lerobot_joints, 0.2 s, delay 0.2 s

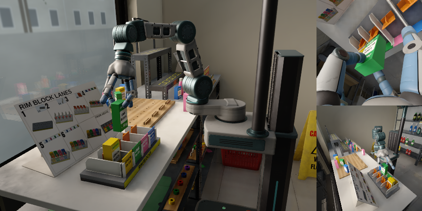R joints -13 -33 11 85 -33 65 -100, 445 415 1118, 1 34 -94, -100 2 0, 28, tips 0 -23 156, 97 0 156, 0 24 157, -109 0 150. Torso joints 595. Base. Camera 5 1202 1395, 32 -89 -31, -94 -33 -4
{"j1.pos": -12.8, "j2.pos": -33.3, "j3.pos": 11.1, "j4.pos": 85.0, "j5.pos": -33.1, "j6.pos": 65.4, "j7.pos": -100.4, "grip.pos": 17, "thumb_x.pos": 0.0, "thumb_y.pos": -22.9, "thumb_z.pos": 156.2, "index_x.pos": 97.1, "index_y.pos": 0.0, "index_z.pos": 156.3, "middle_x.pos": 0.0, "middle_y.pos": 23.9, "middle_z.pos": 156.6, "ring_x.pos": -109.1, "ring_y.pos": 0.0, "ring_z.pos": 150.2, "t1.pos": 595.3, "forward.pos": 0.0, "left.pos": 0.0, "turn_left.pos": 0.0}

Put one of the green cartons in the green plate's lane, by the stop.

{"j1.pos": -14.2, "j2.pos": -36.6, "j3.pos": 11.9, "j4.pos": 91.2, "j5.pos": -23.4, "j6.pos": 58.8, "j7.pos": -106.1, "grip.pos": 8, "thumb_x.pos": 0.0, "thumb_y.pos": -7.8, "thumb_z.pos": 149.2, "index_x.pos": 97.0, "index_y.pos": 0.0, "index_z.pos": 156.4, "middle_x.pos": 0.0, "middle_y.pos": -1.5, "middle_z.pos": 142.6, "ring_x.pos": -108.8, "ring_y.pos": 0.0, "ring_z.pos": 150.4, "t1.pos": 595.3, "forward.pos": 0.1, "left.pos": 0.0, "turn_left.pos": 0.0}
